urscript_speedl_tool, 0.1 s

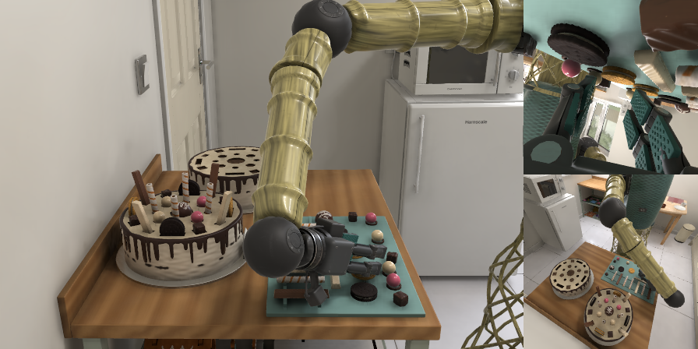R 162 459 821, 67 41 63, -68 0 73, 49. Base. Camera 512, -1 35 94, 100 2 0

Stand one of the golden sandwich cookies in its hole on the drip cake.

speedl(in_tool([0.024, -0.001, 0.029, 0.00, 0.00, 0.00]), a=5)
rq_move(145)
set_base([0.000, 0.000, 0.00])
